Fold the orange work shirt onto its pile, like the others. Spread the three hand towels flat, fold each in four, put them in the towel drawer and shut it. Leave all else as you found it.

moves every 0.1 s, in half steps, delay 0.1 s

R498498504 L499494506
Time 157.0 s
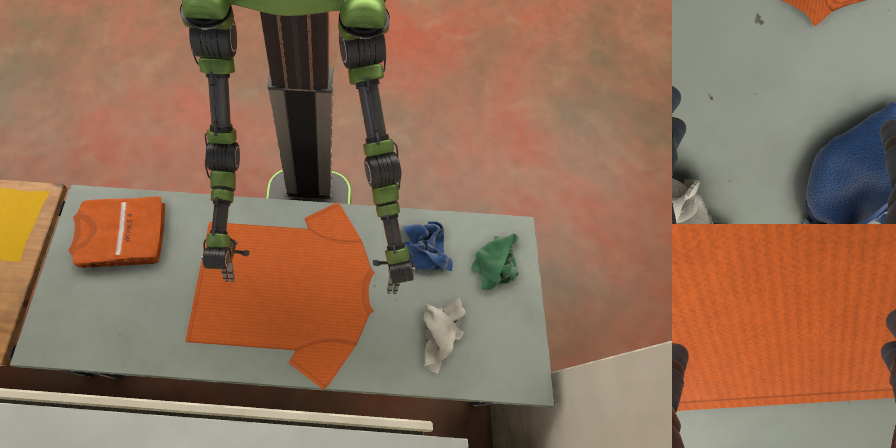C566 R409926398500600500494500400126t500425646i512574647m488574647e411840461 L562927387500600500506500600126t500575645i512426647m488426647e543822439

R497492496497502501500 L500490500498496499500e496510511
R496484486495506502500 L501480489494492494500e493528521
R494472469490512506500 L502468476490484492500
R491458454488518509500 L504454459485476490500
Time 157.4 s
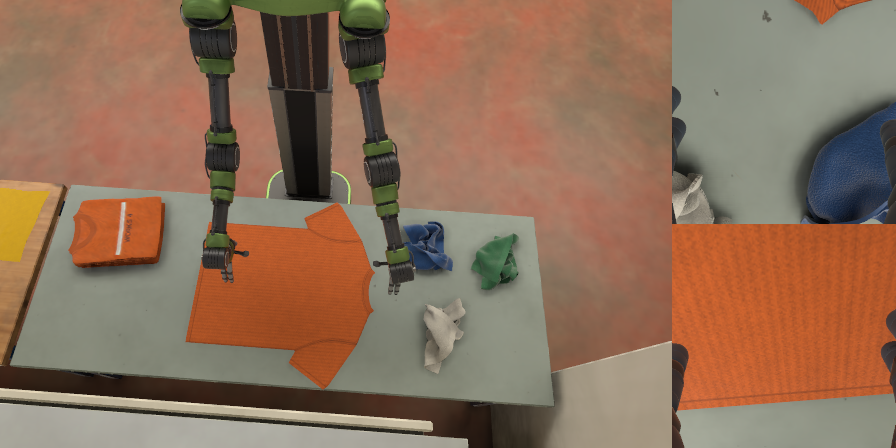C566 R408924395498600497491497400126t500425646i512574647m488574647e411840461 L562925385502600497501502600126t500575645i512426647m488426647e542826442

R490448444485522510500 L505446448482470488500
R489444441486524508500 L507442442482468488500
R489440441485524507500 L505440441482466488500
R488436443485524507500 L505436441482466488500
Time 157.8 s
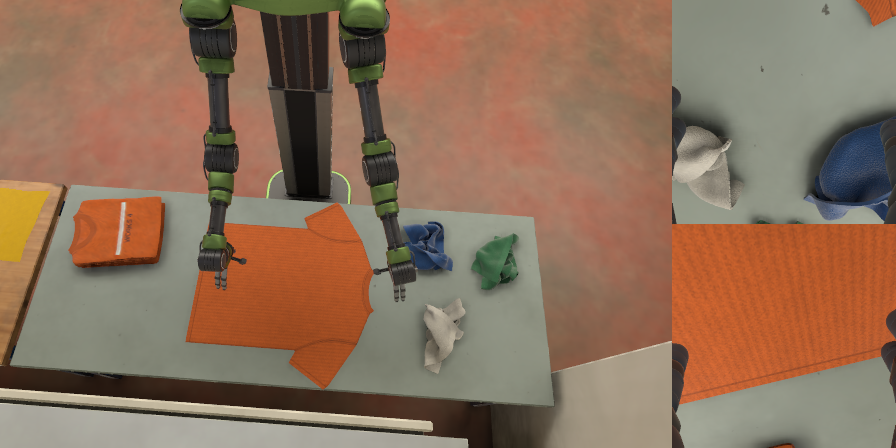C566 R406915384492599490477488403126t500425646i512574647m488574647e411837457 L564915374511599488483514597126t500575645i512426647m488426647e541826442

R489436446485526507500 L504436447482466490500
R489432446485526507500 L503432449482466490500
R489432449485526507500 L502430451483466493500
R490430447485526507500 L499428452483466493500
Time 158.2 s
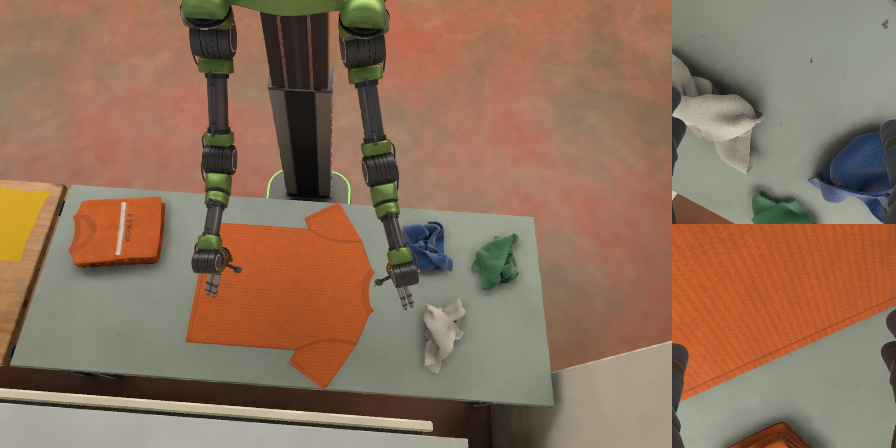C566 R404903373485597482463478410126t500425646i512574647m488574647e411834454 L565903363521596481464525590126t500575645i512426647m488426647e541825441

R489430449485528506500 L497426455482464495500
R489426449485528506500 L495424459484464496500
R490422451485530503500 L493420462483464498500
R491420454485530503500 L491418466485464499500
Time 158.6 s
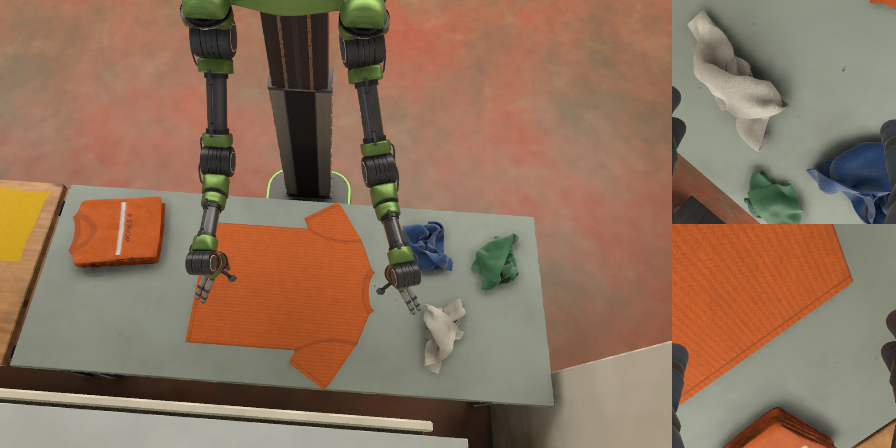C566 R402890363477595477449468420126t500425646i512574647m488574647e410829449 L564890355528593477446535576126t500575645i512426647m488426647e540823439

R491420458485530503500 L489416471484464500500
R493418459486530501500 L487416474486464501500
R493416459486530501500 L485414478486464501500
R494414460485532499500 L484414480486462504500
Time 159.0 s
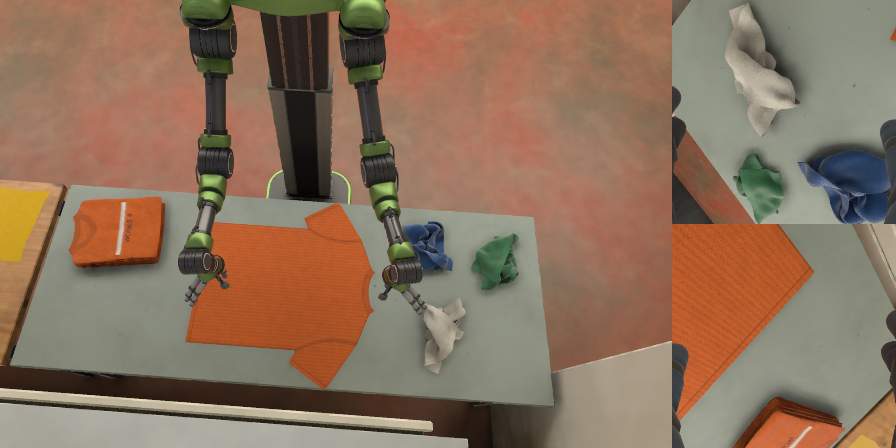C566 R401876355472592474435461434126t500425646i512574647m488574647e410824445 L563875349533591476430541559126t500575645i512426647m488426647e539822438

R493420467487528500500 L484420484488466505500
R496434475489524499500 L485434490491474504500
R497456485494516499500 L489456494495484502500
L496478500497492501500
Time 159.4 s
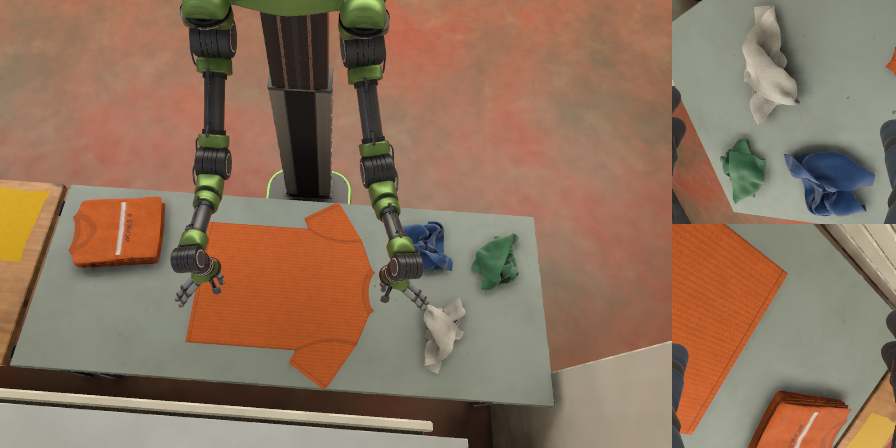C566 R400864350468590472426458448126t500425646i512574647m488574647e410820442 L560864347535590476420542543126t500575645i512426647m488426647e539820437

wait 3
R500498504 L498498504
hold
L497496505
hold
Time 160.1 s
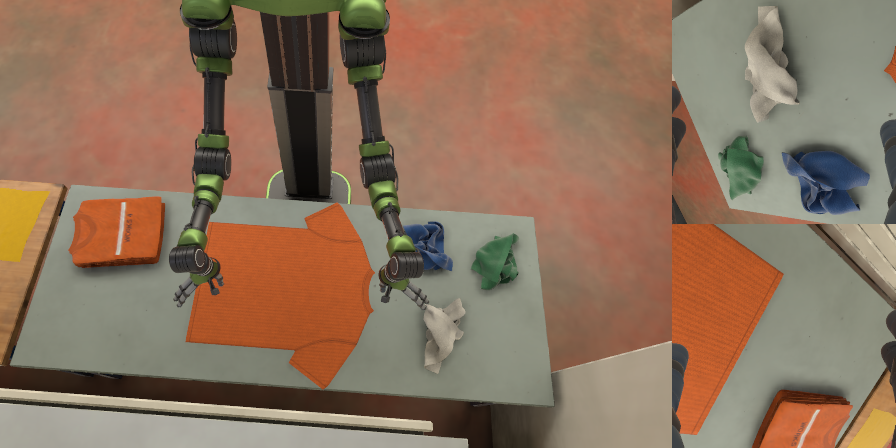C566 R400863349468590472425458449126t500425646i512574647m488574647e410820442 L560863347535590476420542542126t500575645i512426647m488426647e539820437

L497496505
hold
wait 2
R498502504 L500500504
R498512504e500508496 L500512504e500510496
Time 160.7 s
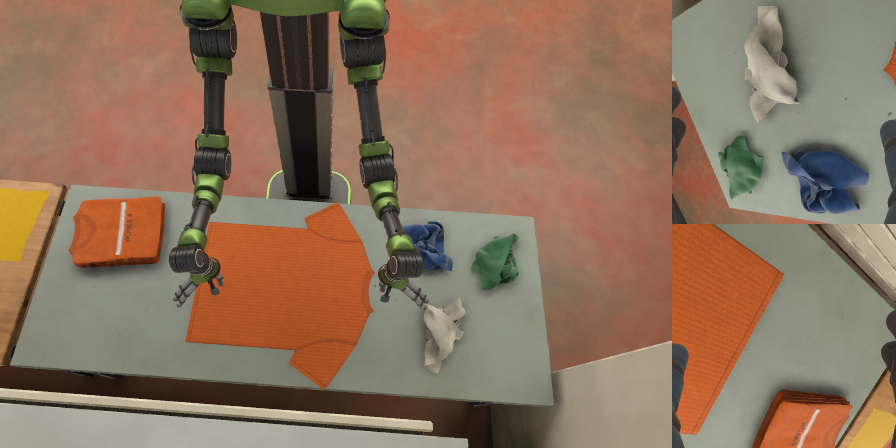C566 R400863349468590472425457449126t500425646i512574647m488574647e410820442 L560862347535590476420542542126t500575645i512426647m488426647e538820437

R498528504e500524496 L500528504e500526496
R500544504e500540496 L498544504e500540496
R499556502e499546497 L499556502e499546497
R499562502e499548497 L499560502e499548497
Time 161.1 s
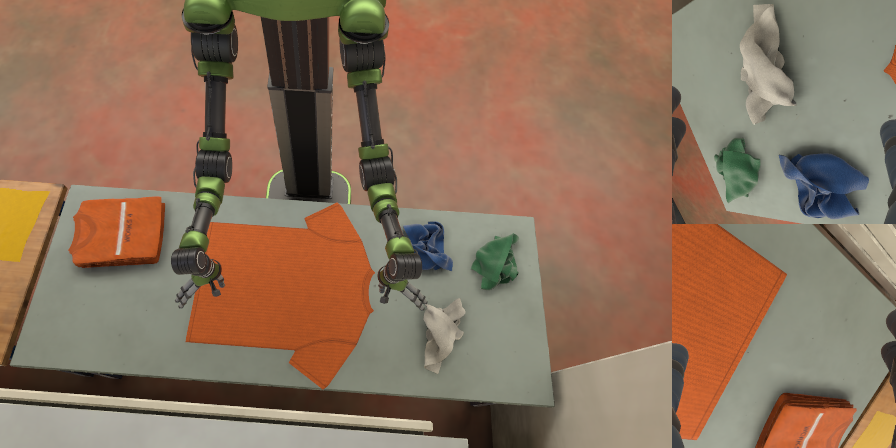C566 R400870349468590472425457449126t500425646i512574647m488574647e410826442 L560870347535590476420542542126t500575645i512426647m488426647e538827437

R499560502e499548497 L499558502e499548497
R500554504e499548497 L498554504e499548497
R500552504e499548497 L498552504e499548497
R500550504e500548496 L500548504e500548496
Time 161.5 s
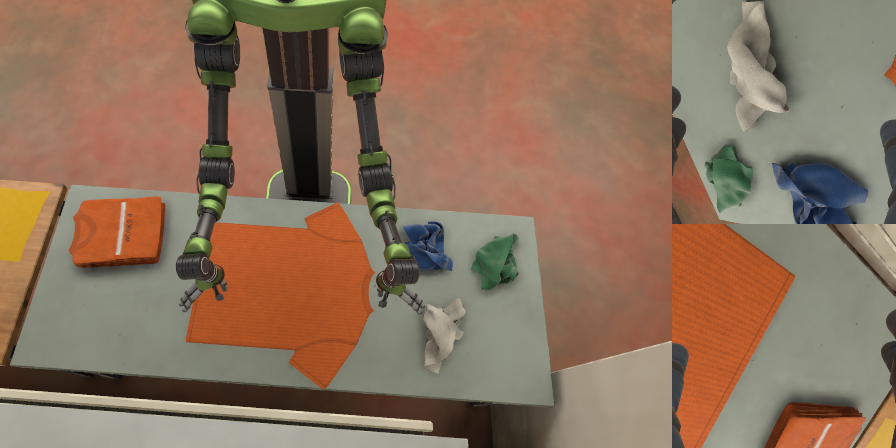C566 R400881349468590472425457449126t500425646i512574647m488574647e410836442 L560881347535590476420542542126t500575645i512426647m488426647e538837437

R500550504e500548496 L501550503e500548496
R499550502e500548496 L499548502e500548496
R499542502e498546495 L499542502e500546496
R499528502e498532495 L498528504e500534496
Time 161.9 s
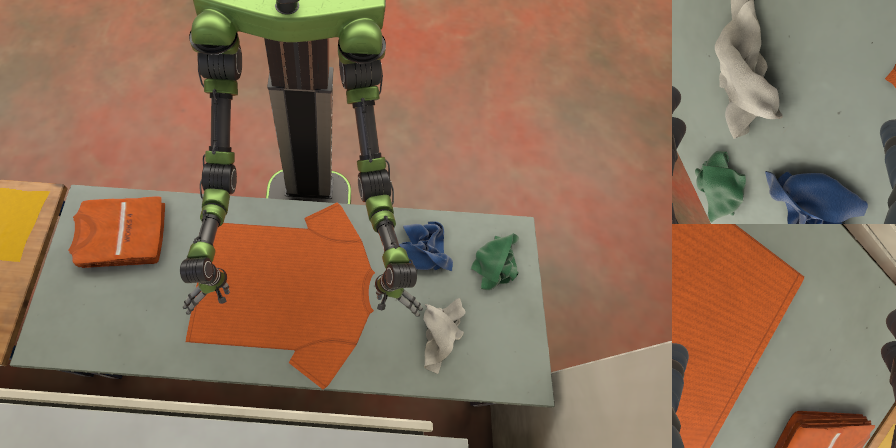C566 R400890349468590472425457449126t500425646i512574647m488574647e410846442 L560890347536590476420542542126t500575645i512426647m488426647e538847437

hold
hold
hold
hold
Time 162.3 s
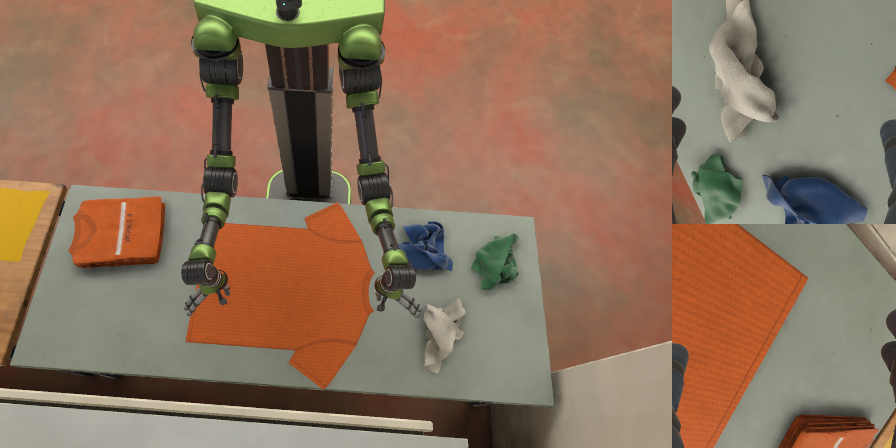C566 R400892349468590472425457449126t500425646i512574647m488574647e410849442 L560891347535590476420542542126t500575645i512426647m488426647e538850437

hold
hold
R493508512499502497500t500502500i500499500m500499500 L490512510497496501500t500498501i500502501m500502501
R484518525499506497500t500506503i500495502m500495502 L480526521497492501500t500493503i500505502m500505502
R473530542500512496500t500504501i500497501m500497501 L466546536496488503500t500496501i500503501m500503501
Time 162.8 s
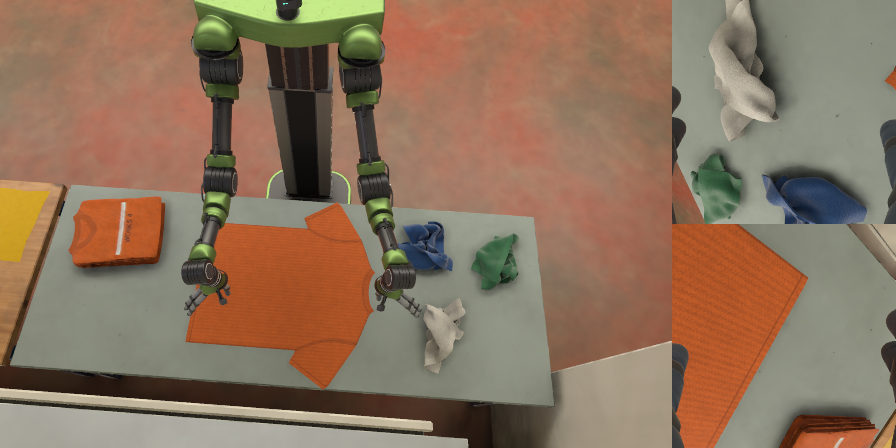C566 R399893350468591472425458449126t500426646i512573647m488573647e409851443 L559893348536590476419542540126t500574646i512427647m488427647e538852439

R465538552501516494500t500512504i500491503m500491503 L456560547495484504500t500488504i500509503m500509503
R460546556502520492500t500501498i500498499m500498499 L450570555494482503500t500499498i500502499m500502499
R461548559502520492500t500500498 L448572558495482504500t500500498
R464548558502520492500t500497497i500501498m500501498 L449572561495482504500t500503497i500499498m500499498
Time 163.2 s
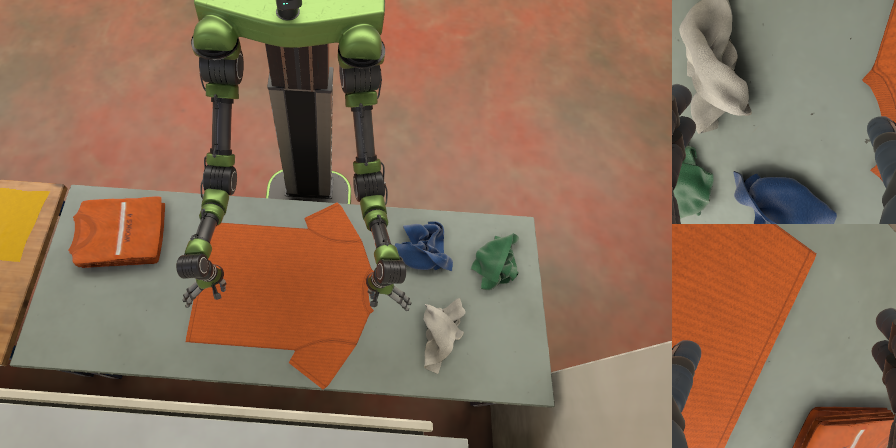C566 R393900359469592476418461457116t500434648i512567648m488567648e406859450 L551904356536590477415542531116t500566648i512433649m488433649e533864449

R466546559502518492500t500501499i500498499m500499499 L450570562496482507500t500499499i500501499m500501499
R469546561502518492500t500503499i500497499m500497499 L450566566496480507500t500497499i500503499m500503499
R470544563502520492500t500504500i500496500m500496500 L451562569496480507500t500496500i500504500m500504500
R472542564503520490500t500504500i500496500m500496500 L451558573496480507500t500496500i500504500m500504500
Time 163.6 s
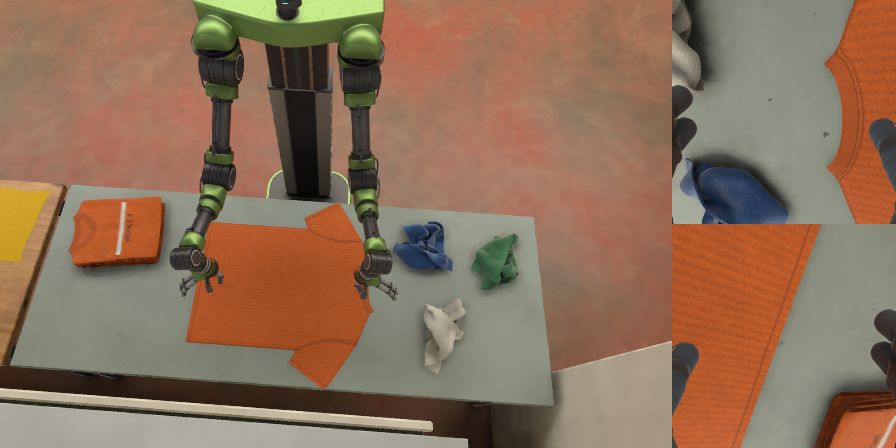C566 R388908369471594481412466466114t500434646i512565647m488565647e403867459 L543916367535591479410539520115t500566646i512434647m488434647e529874462

R473540565503520490500t500505501i500496501m500496501 L453556574496482507500t500497501
R478538565502518492500t500515502i500489502m500489502 L453552577497482510500t500487502i500509502m500509502
R480536566502518492500t500504500i500496500m500496500 L454548580497482510500t500496500i500504500m500504500
R481534567502518492500t500502499i500498499m500498499 L454544584499480511500t500498499
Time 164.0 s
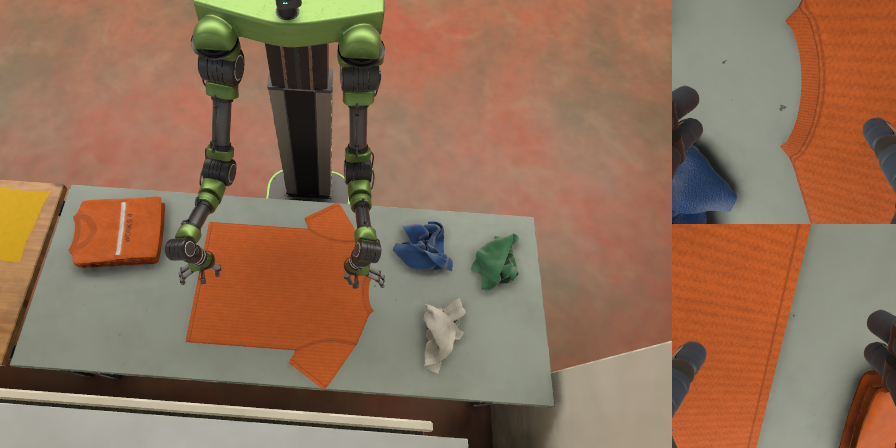C566 R383916381474596485407472477098t500443647i512558648m488558648e401873469 L534926380533592481407535508102t500559647i512440648m488440648e526882477

R485532569503520490500t500500498i500500498m500500498 L455540587499480511500t500500499i500501499m500501499
R487530570503520490500t500501499i500498499m500498499 L456536590500480512500t500498499i500502499m500502499
R488530571502520492500t500503500i500498500m500498500 L457532591500480512500t500496499i500503499m500503499
R490528572502518492500t500513501i500490501m500490501 L459528592500480512500t500496500i500504500m500504500
